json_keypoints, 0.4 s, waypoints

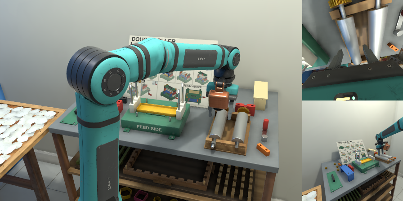R 443 -430 80, -16 7 -98, -36 -93 0, 61. Base. Camera -545 -185 737, 86 1 -50, -2 -100 -5
{"arm": {"points": [462.5, -438.2, 198.5, 457.4, -392.6, 80.5, 428.1, -468.1, 80.3]}, "base": [0.0, 0.0, 0.000]}

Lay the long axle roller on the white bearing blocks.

{"arm": {"points": [456.4, -435.4, 159.4, 450.9, -389.7, 41.4, 422.2, -465.4, 41.2]}}
